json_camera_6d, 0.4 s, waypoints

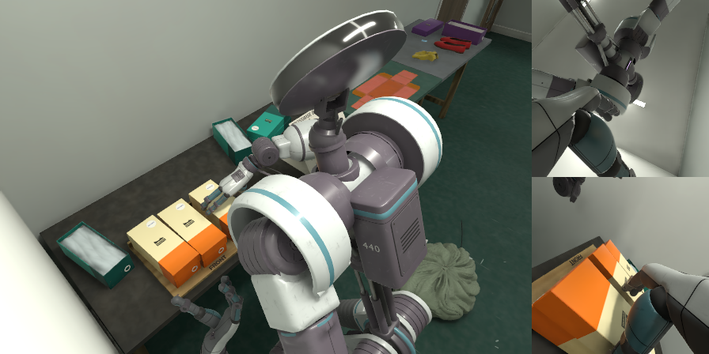R -159 94 1337, -42 59 69, -66 32 -68, 119, tips 23 -16 151, 30 134 152, 5 135 152. L -153 278 855, -51 -78 -37, -85 39 34, 119, tips 21 14 152, 30 -130 154, 6 -130 154. Base. Camera 1100, 0 -72 -70
{"right": {"position": [-0.159, 0.094, 1.337], "rotation": [0.624, 0.738, -0.256, -0.658, 0.319, -0.682], "gripper": 0.119, "thumb": [0.023, -0.016, 0.151], "index": [0.030, 0.134, 0.152], "middle": [0.005, 0.135, 0.152]}, "left": {"position": [-0.153, 0.278, 0.855], "rotation": [0.117, -0.492, 0.863, -0.854, 0.394, 0.340], "gripper": 0.119, "thumb": [0.021, 0.014, 0.152], "index": [0.030, -0.130, 0.154], "middle": [0.006, -0.130, 0.154]}, "base": [0.000, 0.000, 0.000]}

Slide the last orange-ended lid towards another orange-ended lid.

{"right": {"position": [-0.176, 0.103, 1.325], "rotation": [0.612, 0.744, -0.266, -0.650, 0.283, -0.706], "gripper": 0.119, "thumb": [0.022, -0.017, 0.150], "index": [0.030, 0.134, 0.151], "middle": [0.005, 0.133, 0.153]}, "left": {"position": [-0.153, 0.278, 0.855], "rotation": [0.117, -0.493, 0.862, -0.853, 0.395, 0.341], "gripper": 0.119, "thumb": [0.021, 0.013, 0.152], "index": [0.030, -0.130, 0.154], "middle": [0.006, -0.130, 0.154]}, "base": [0.000, 0.000, 0.000]}
